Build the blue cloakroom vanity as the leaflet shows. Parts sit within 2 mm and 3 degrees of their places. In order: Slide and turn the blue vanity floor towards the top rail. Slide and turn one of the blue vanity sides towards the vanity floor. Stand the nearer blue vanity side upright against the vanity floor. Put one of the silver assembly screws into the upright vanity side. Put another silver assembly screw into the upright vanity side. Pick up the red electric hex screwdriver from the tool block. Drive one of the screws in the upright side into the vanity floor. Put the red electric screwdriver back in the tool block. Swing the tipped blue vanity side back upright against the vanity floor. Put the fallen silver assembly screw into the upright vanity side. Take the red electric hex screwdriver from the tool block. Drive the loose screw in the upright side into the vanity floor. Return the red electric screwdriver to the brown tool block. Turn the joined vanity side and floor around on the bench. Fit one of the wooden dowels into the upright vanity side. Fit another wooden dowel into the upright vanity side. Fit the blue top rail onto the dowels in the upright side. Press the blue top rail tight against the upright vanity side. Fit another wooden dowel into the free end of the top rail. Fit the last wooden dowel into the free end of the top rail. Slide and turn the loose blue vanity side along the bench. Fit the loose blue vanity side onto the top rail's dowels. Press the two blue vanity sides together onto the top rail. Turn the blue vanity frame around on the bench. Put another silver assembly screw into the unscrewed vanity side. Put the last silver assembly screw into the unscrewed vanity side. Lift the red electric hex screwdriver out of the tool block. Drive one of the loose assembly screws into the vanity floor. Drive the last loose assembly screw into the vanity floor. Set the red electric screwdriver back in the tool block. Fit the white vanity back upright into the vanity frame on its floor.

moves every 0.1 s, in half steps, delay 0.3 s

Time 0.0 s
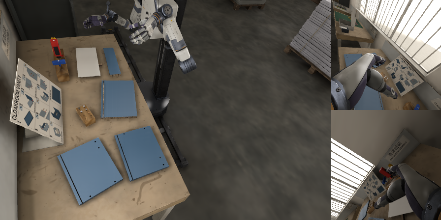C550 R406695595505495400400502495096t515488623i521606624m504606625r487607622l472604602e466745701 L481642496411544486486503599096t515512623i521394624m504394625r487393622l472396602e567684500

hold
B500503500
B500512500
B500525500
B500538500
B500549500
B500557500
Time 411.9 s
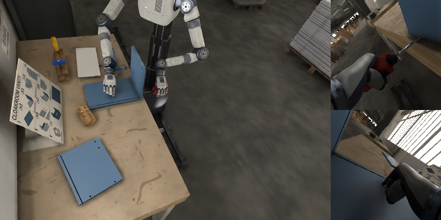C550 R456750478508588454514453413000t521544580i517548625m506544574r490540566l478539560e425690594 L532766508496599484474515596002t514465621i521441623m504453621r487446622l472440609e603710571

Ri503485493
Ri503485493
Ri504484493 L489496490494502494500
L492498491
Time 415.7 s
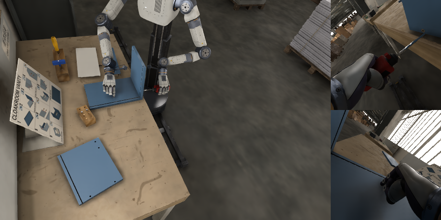C550 R456750478508589455514455412000t521544580i522544624m506544574r490540566l478539560e424689593 L534766516494599486474512596002t514464621i521441623m504453621r487446622l472439609e607709576

R470476557i498503501 L466498574
R456488580 L468500558e480516520
R452496592i499506503 L474500538
R450502593i499504502 L486500516
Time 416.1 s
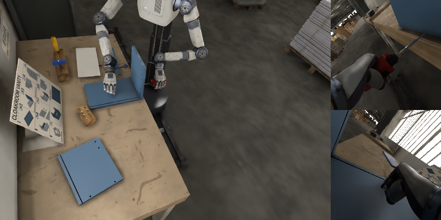C550 R455746482507590457515456411000t521544580i519536619m506544574r490540566l478539560e415686598 L527766531494599486474512596002t514464621i521441623m504453621r487446622l472439609e604714583

R455504583 L496500505500500500500
R471514559i500503501
R485526533i500502501 L502500499
R494532513
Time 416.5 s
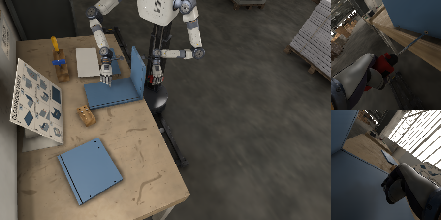C550 R446745500507590456514456411000t521544580i518545624m506544574r490540566l478539560e402688615 L523766538494599486474512596002t514464621i521441623m504453621r487446622l472439609e601716585

R498530504
R499526503
R500526504
R502534506
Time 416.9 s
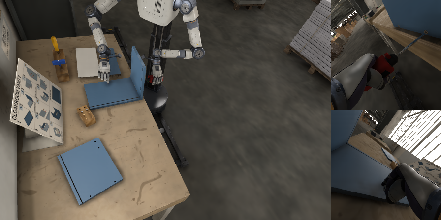C550 R442749506507590457515456411000t521544580i518547624m506544574r490540566l478539560e402691619 L523766538494599486474512596002t514464621i521441623m504453621r487446622l472439609e601716585

R500542504i500499500
R501546502
R501548502i500497499
hold
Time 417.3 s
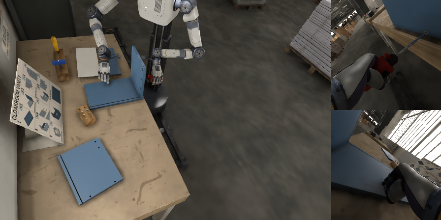C550 R443750507507589455515454412000t521544580i517550625m506544574r490540566l478539560e403693621 L523766539494599485474513596002t514464621i521441623m504453621r487446622l472439609e601715585

hold
R500548500
hold
hold
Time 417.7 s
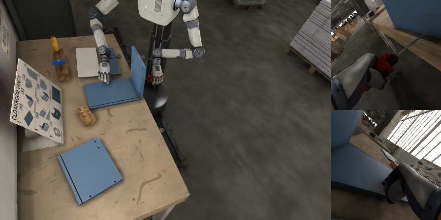C550 R443750507508588454515453413000t521544580i517550625m506544574r490540566l478539560e404694621 L523766539494599485474513596002t514464621i521441623m504453621r487446622l472439609e601715585

Ri500496499 L500500493t501475490l502502499
hold
Ri501495498
Ri501494498
Ri501493498 Ll501500500
Ri501494498 L497502492
Ri501492497 L495502492
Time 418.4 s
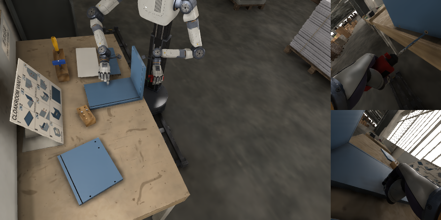C550 R443750507508588453515453413000t521544580i517551625m506544574r490540566l478539560e404694621 L523766539494599485474513596002t514464621i521441623m504453621r487446622l473440609e601715585

L491502489
Ri501493497 L491502489502498499500
L491502489
L492500491
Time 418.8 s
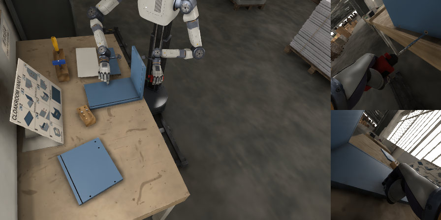C550 R443750506508588453515453413000t521544580i517549625m506544574r490540566l478539560e404694621 L523766538494599485474513596002t514464621i521441623m504453621r487446622l473438609e601716585

L492500491
L492500491
L490500492
L491500494
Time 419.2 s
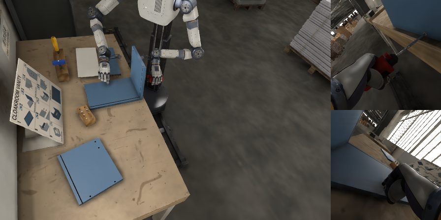C550 R443750506508588454514453413000t521544580i517548625m506544574r490540566l478539560e404694621 L522766538495599486474512596002t514464621i521441623m504453621r487446622l473438609e599716584

L490500492
hold
L490500492
L490500492501500497500
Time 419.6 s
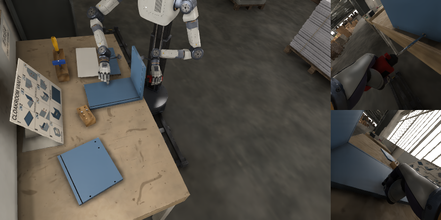C550 R443750506508588454514453413000t521544580i517548625m506544574r490540566l478539560e404694621 L521766537495599486473512596002t513464621i521441623m504453621r487446622l473438609e598717584

Lt504475490i499511497
hold
R500548504
hold
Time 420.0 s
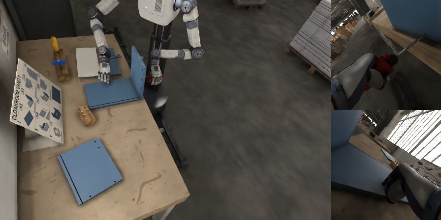C550 R443750506507588454514453413000t521544580i517548625m506544574r490540566l478539560e404694621 L521766537495599485473513596002t513464621i521442623m504453621r487446622l472438609e598717584

Ri501495498
L489498490
R503548505i501496498 L486498490
hold
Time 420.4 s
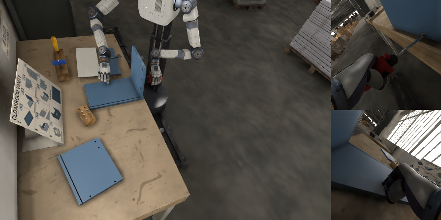C550 R443750506507588454514453413000t521544580i517548625m506544574r490540566l478539560e404694621 L521766537495599485474513596002t513464621i521441623m504453621r487446622l472438609e598717584

Ri501496498 L484498489
Ri501496498 Lt505474490i500512496l500501500
Ri501497498 L484498489
hold
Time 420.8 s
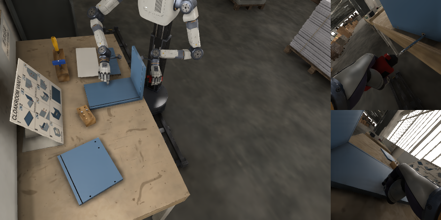C550 R443750507507588454514453413000t521544580i517549625m506544574r490540566l478539560e404694621 L521766537495599485474513596002t512464621i521441623m504453621r487446622l472438609e598717584

hold
Ri500497499 L484496489
hold
Ri500498499
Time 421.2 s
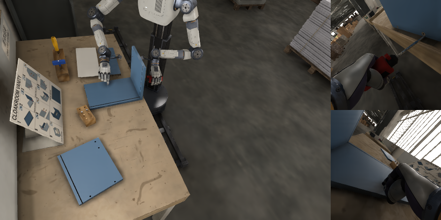C550 R443750507507588454514453413000t521544580i517549625m506544574r490540566l478539560e404694621 L521767537496599485474513596002t512465622i521442623m504453621r487446622l471438609e598717584

L482496490
hold
hold
hold
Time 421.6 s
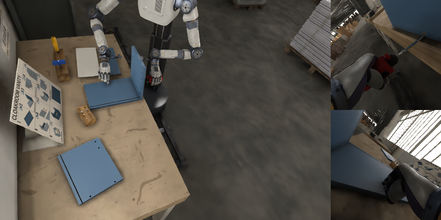C550 R443750507507588454514453413000t521544580i517550625m506544574r490540566l478539560e404694621 L521767537496599485473513595002t512464622i521441623m504453621r487446622l471438609e597717584

hold
hold
hold
hold
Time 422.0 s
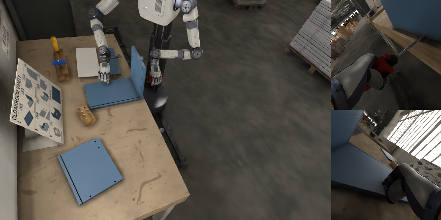C550 R443750507507588454514453413000t521544580i517550625m506544574r490540566l478539560e404694621 L521767537496599485473513595002t512464622i521441623m504453621r487446622l471438609e597717584

hold
hold
hold
Ri500498499
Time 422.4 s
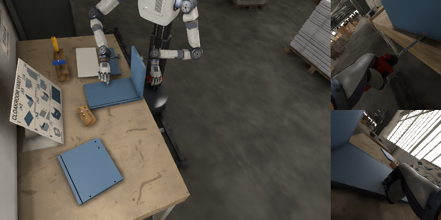C550 R443750507507588454514453413000t521544580i517550625m506544574r490540566l478539560e404694621 L521767537496599485473513595002t513464622i521441623m504453621r487446622l471438609e597717584

hold
hold
hold
hold
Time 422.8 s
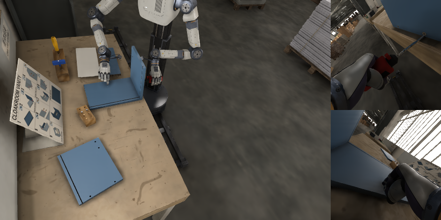C550 R443750507507588454514453413000t521544580i517551625m506544574r490540566l478539560e404694621 L521767537496599485473513595002t513464622i521441623m504453621r487446622l471438609e597717584

hold
hold
hold
hold
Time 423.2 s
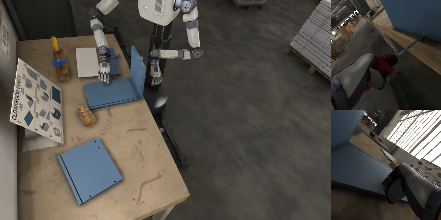C550 R442750507507588454514453413000t521544580i517551625m506544574r490540566l478539560e404694621 L521767537496599485473513595002t513464622i521441623m504453621r487446622l471438609e597717584

hold
hold
hold
hold
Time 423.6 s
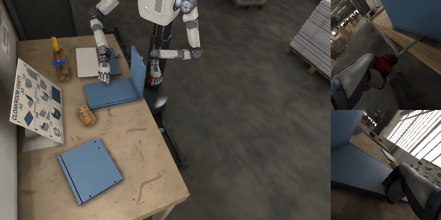C550 R442750507507588454514453413000t521544580i517551625m506544574r490540566l478539560e404694621 L521767537496599485473513595002t513464622i521441623m504453621r487446622l471438609e597717584

hold
hold
hold
L489496493
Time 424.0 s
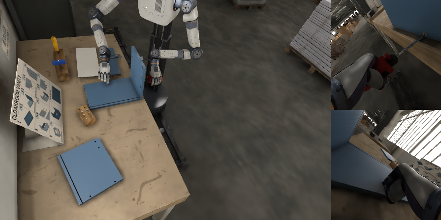C550 R442750507507588454514453413000t521544580i517551625m506544574r490540566l478539560e404694621 L521767537496599486473513595002t513464622i521441623m504453621r487446622l471438609e597717584

L492496495
L498496497
L501498497
L506500498
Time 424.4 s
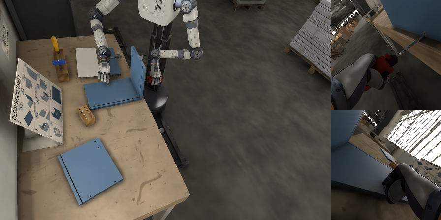C550 R442750507507588454514453413000t521544580i517551625m506544574r490540566l478539560e404694621 L521766537495599485473513595002t513464622i521441623m504453621r487446622l471438609e598717584

Ri501497498 L509502499
hold
hold
hold
